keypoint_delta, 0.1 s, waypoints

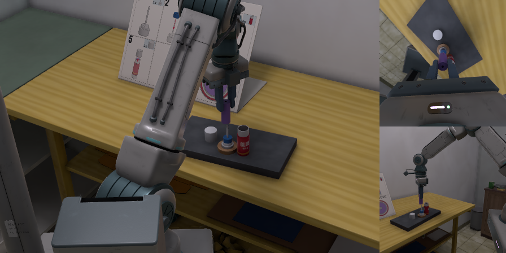R 51 829 1288, 0 100 0, 87 1 49, 23. Base. Camera 993, -3 57 82, 100 5 0

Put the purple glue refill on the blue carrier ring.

R503501497504501502497501497 B500500500
